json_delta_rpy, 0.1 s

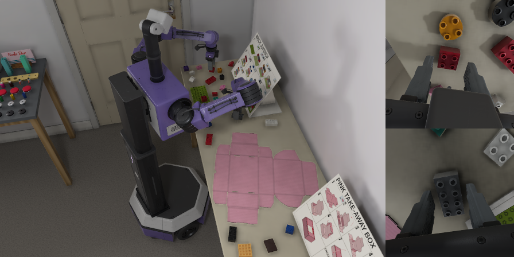R 445 -112 25, 0 0 -100, 80 59 0, 48. L 545 312 46, 0 0 -100, -75 -66 0, 47. Base. Camera -421 -1233 1479, 31 60 -74, 86 -51 -5

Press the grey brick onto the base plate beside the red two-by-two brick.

{"right": {"position": {"x": 0.3, "y": 0.0, "z": -0.6}, "rotation": {"roll": 0.0, "pitch": 0.1, "yaw": 0.2}, "grip": 0.08}}
